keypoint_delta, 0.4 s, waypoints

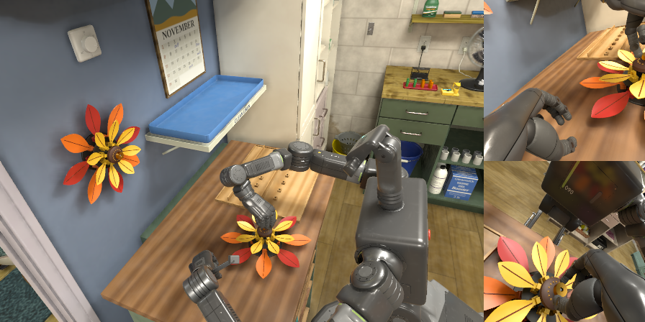R 27 820 771, 0 100 -1, 86 0 -51, 10, tips 15 30 124, 16 66 126, 6 44 75, -10 40 66, -21 39 60. L -139 857 620, 23 93 30, 45 17 -88, 26, tips 15 -26 124, 24 -68 126, 6 -67 125, -10 -40 66, -21 -39 60. Base. Camera 920, -4 57 82, 100 6 0

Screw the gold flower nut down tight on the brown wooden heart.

R500500500508500495492500504t501513496i502484496m500500495r500500496l501501496 L500500500502501496498499504t500500500i500500500m500500500r500500500l500500500 B500500500
